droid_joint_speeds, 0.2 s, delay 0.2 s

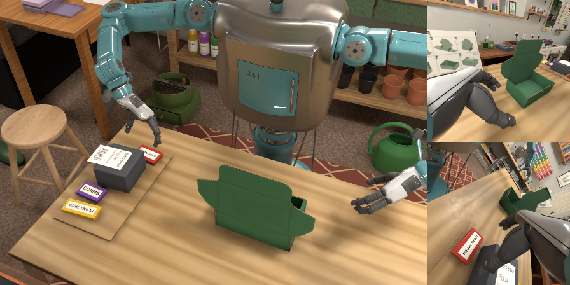R joints 48 81 -41 119 106 -57 -62, 441 -300 829, 20 -2 -98, 10 100 0, 96, tips 15 -11 123, 21 105 125, 4 105 125. L joints 28 99 -37 103 159 -42 -30, 449 365 877, -15 -69 -71, -98 21 0, 75, tips 15 -2 124, 21 -92 126, 4 -92 125. Torso joints 185. Base. Camera 1248 335 1728, -66 -32 -68, -42 91 -2

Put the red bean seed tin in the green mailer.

[-0.35, 0.03, -0.18, 0.01, -0.15, 0.42, -0.20, 0.00, 0.000, 0.000, 0.000, 0.000, 0.000, 0.000, 0.000, 0.000, 0.000, 0.00, 0.00, 0.00, 0.00, 0.00, 0.00, 0.00, 0.22, 0.000, 0.000, 0.000, 0.000, 0.000, 0.000, 0.000, 0.000, 0.000, 0.000, 0.000, 0.000, 0.00]
